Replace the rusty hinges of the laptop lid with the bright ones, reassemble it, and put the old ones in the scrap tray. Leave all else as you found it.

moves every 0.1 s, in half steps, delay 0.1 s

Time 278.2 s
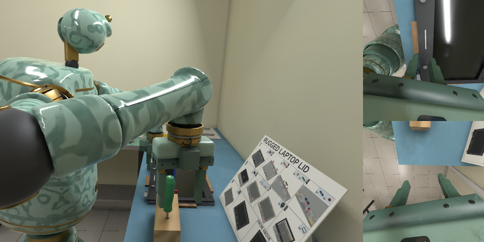C512 R505570355500600500595500531066e461527299 L480608481500600500598499482026e458550547

L485492606
L485496606
L485496608
L485496608
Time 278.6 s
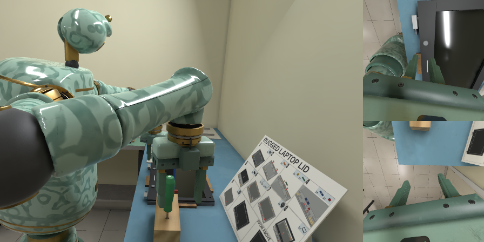C512 R505570355500600500595500531066e461527299 L477606504500600500598500482026e437544561

L485494606
L485494606
L485496608501500502500
L485498608
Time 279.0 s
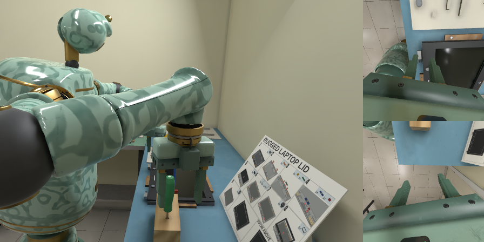C512 R505570355500600500595500531066e461527299 L474605527501600500598499481026e417540567

L484502604
L486516596
L490530580
L493540548
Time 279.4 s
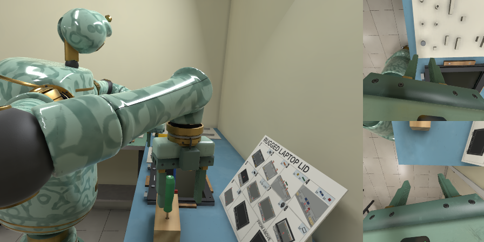C512 R505570355500600500595500531066e461527299 L471607549500600499598500482026e404537568

L496542516
L498526501
hold
L500500500
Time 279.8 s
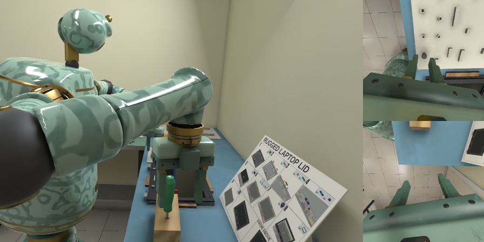C512 R505570355500600500595500531066e461527299 L470614553500600500598500482026e403538568

hold
L502502499
L501514498
L501526498
L501528498
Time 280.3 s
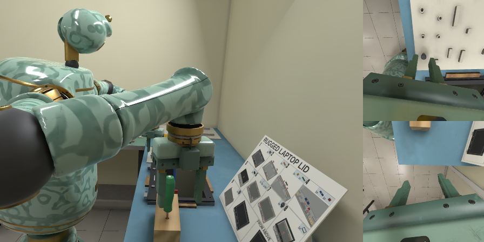C512 R505570355500600500595500531066e461527299 L471616553500600500598500482026e404538568

L499522498
hold
L500502500
hold
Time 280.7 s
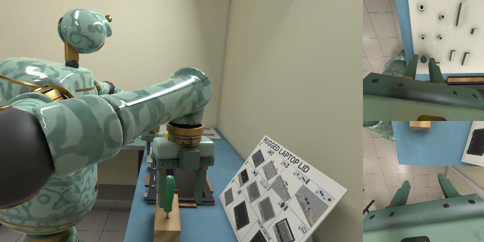C512 R505570355500600500595500531066e461527299 L471620552500600500598500482026e405539568

L500500500500500500474
hold
hold
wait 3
L500484500
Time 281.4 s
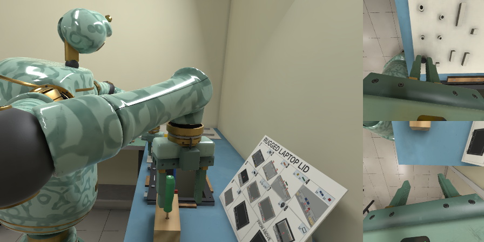C512 R505570355500600500595500531066e461527299 L471620552500600500598500482013e406539568

L501468498
L505450490
L514440477
L532444451
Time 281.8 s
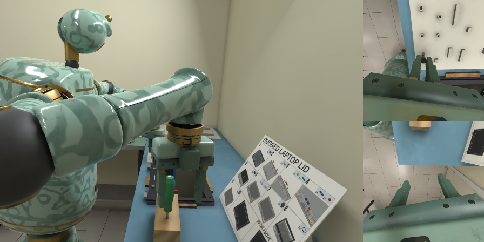C512 R505570355500600500595500531066e461527299 L472614552500600500598500482013e405538568

L550460427e564504498
L560478412e590506493
L563490407e598510486
L563498407e598512480
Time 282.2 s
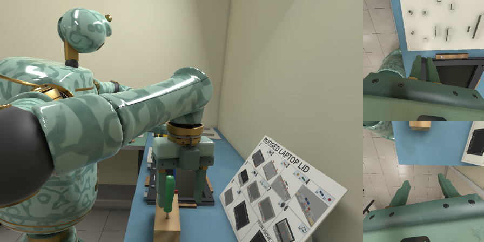C512 R505570355500600500595500531066e461527299 L481605538500600500598500482012e417539567

L563498407499500498500
L561498408
L561498408
L563498407
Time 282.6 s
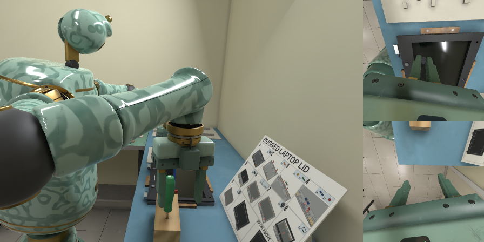C512 R505570355500600500595500531066e461527300 L494605518500600500598501482012e438541562

L563498407
L561498408
L561498408
L561498408
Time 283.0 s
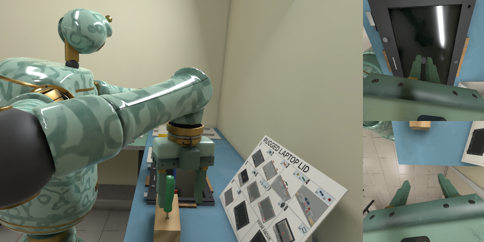C512 R505570355500600500595500531066e461527299 L508605498499600500598501482012e458544549

L563498407
L563498407
L561498408
L561500410
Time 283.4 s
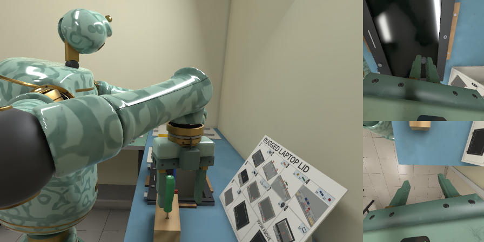C512 R505570355500600500595500531066e461527299 L521604478499600500598501482012e473545531

L561504410
L555516418
L547530430
L530542460
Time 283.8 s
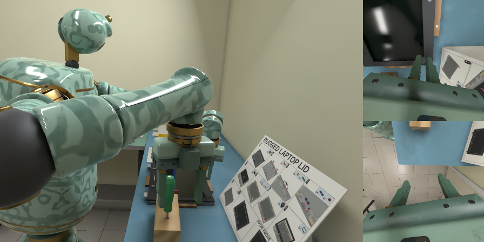C512 R505570355500600500595500531066e461527299 L534606459499600500598501482012e482545509

L511544487
L502530501
hold
hold
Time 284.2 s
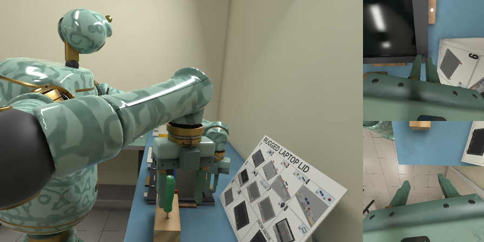C512 R505570355500600500595500531066e461527299 L538614454499600500598500482012e483550500

hold
L497508505
L497518505
L497522503
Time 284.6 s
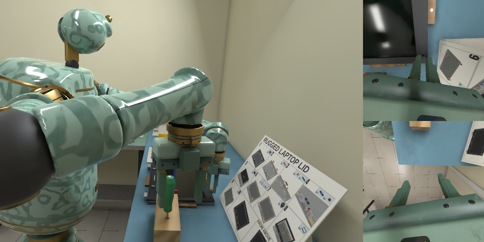C512 R505570355500600500595500531066e461527299 L538615454500600500598500482012e483550500

L498518501
L498510501
hold
hold
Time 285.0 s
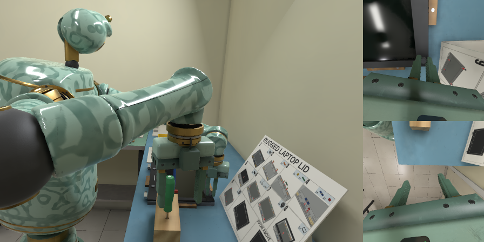C512 R505570355500600500595500531066e461527299 L538618454500600500598500482012e483552500

L499510502
L499514502
hold
hold
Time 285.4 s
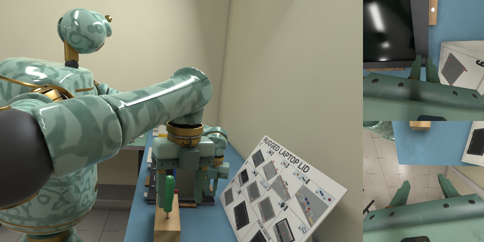C512 R505570355500600500595500531066e461527299 L538619454500600499598500482012e483553500

hold
L499506502
L497502503502500499510
hold
hold
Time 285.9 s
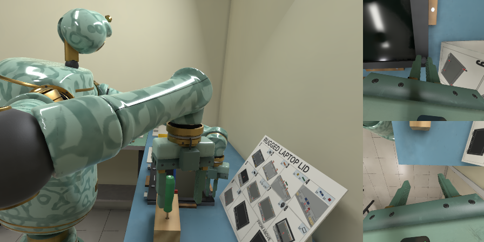C512 R505570355500600500595500531066e461527299 L537619454500600500598500482021e483553500

L500498500
L500496500
L500488500
L500480500
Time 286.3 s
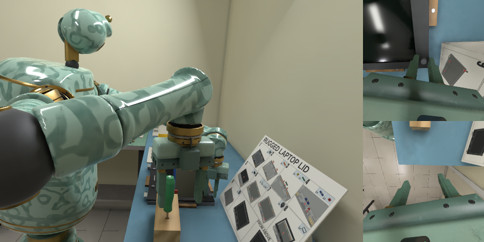C512 R505570355500600500595500531066e461527299 L537619454500600500598500482023e483553500

L500482500
hold
hold
L498500501500500500478
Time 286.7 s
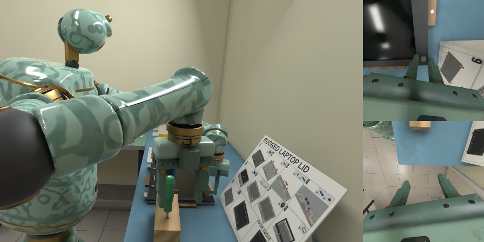C512 R505570355500600500595500531066e461527299 L538616454500600500598500482023e483551501

hold
hold
hold
L500502500
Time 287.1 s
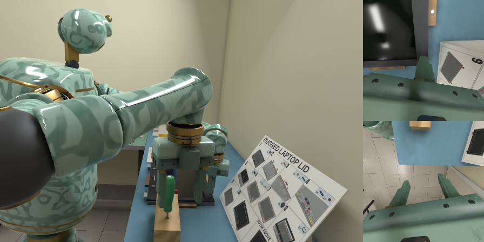C512 R505570355500600500595500531066e461527299 L537616454500600500598500482000e483551501

L500508500
L499514498
L498516499
L498520501
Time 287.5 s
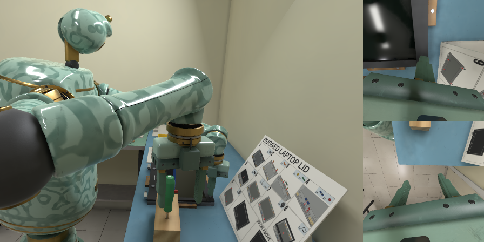C512 R505570355500600500595500531066e461527299 L538617454500600500598500482000e483552500

L498526501
L500528500
hold
L498524501
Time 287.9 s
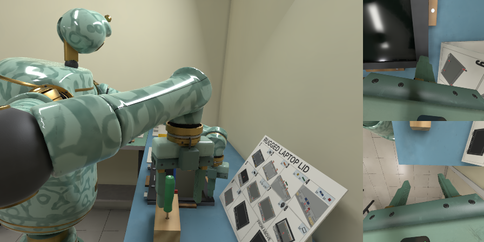C512 R505570355500600500595500531066e461527299 L538619454501600500598499482000e483552500

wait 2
L498526501
L498528501
L498530501
hold
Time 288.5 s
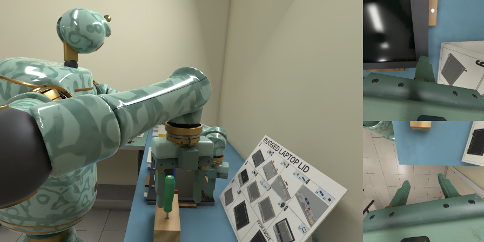C512 R505570355500600500595500531066e461527299 L538619454501600500598499482000e483552500

hold
L498502501
L495474505
L482448532
L466436562500500500526
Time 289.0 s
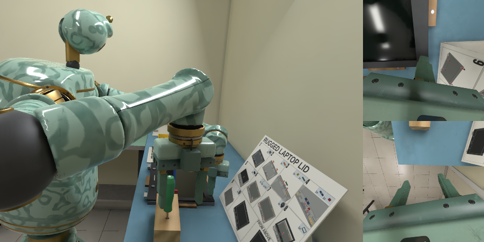C512 R506570355500600500595500531066e461527299 L537615455500600500598500481000e483551501

L454456586
L451480597
L448492600499500502500
L446496601
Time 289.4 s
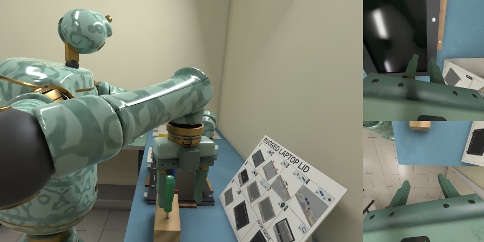C512 R505570355500600500595500531066e461527299 L528608473501600500598499482026e478546522

L446496601
L446498603
L446498603
L446498603
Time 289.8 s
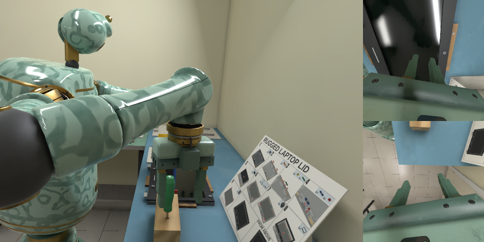C512 R505570355500600500595500531066e461527299 L517607495501600500598499482026e465545541

L446496601
L446498601
L446498601
L448496600
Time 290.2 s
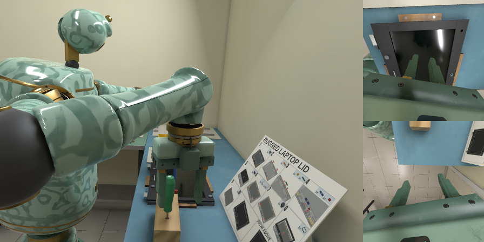C512 R505570355500600500595500531066e461527299 L505606516501600500598499482026e449543556

L448496600
L448496600
L447498598
L447498598
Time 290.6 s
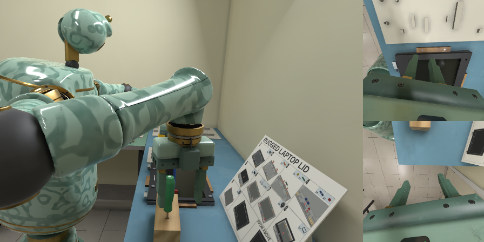C512 R505570355500600500595500531066e461527299 L494606538501600500598499481026e430540564

L448496600
L448496600
L447498598501500502500
L447498598
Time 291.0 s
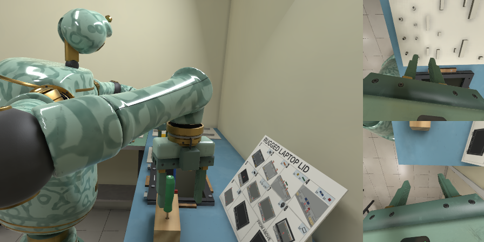C512 R505570355500600500595500531066e461527299 L483605559500600500598499481026e414538568

L450498600
L449502598
L453516588
L459530576
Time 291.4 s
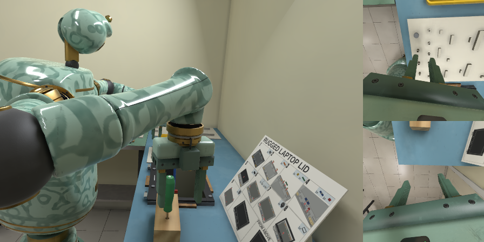C512 R505570355500600500595500531066e461527299 L472605580500600500598500481026e404536568

L476540546
L490544517
L498528501
hold
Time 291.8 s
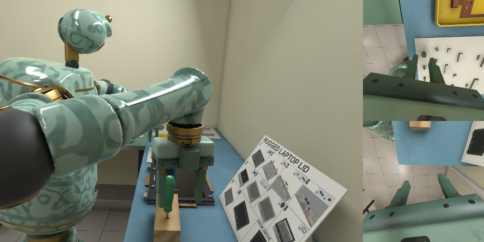C512 R505570355500600500595500531066e461527299 L468614588500600500598500481026e402537568

hold
hold
L500500500
hold
L500506500
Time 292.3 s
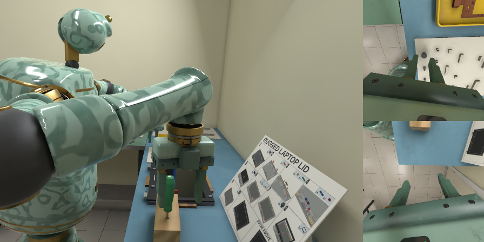C512 R505570355500600500595500531066e461527299 L468614588500600500598500482026e402537568

L502520499
L502528501
L502526499
L500516500
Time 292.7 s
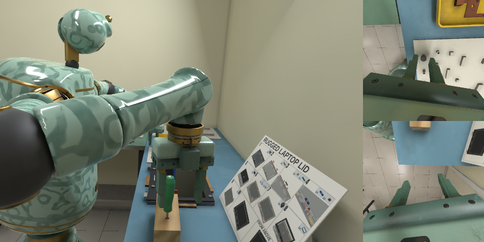C512 R505570355500600500595500531066e461527299 L469619588500600500598500482026e404538568

hold
hold
hold
L500498500500500500474
hold
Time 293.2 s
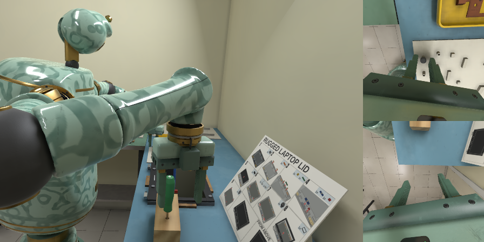C512 R505570355500600500595500531066e461527299 L469620588500600500598500482026e405539568

hold
hold
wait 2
L500486500
L500470500
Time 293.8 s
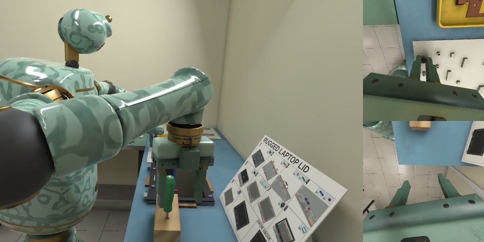C512 R505570355500600500595500531066e461527299 L469620588500600500598500482013e405539568

L503454495
L513444488
L534446467
L557454446
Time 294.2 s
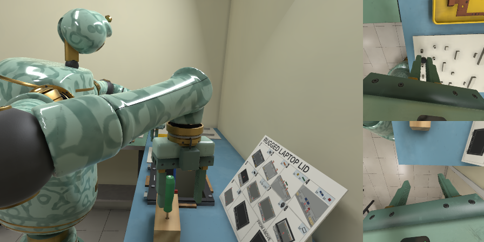C512 R505570355500600500595500531066e461527299 L471610587500600500598500482013e403537568

L570472432e554500501
L575488429
L577494428
L575498429
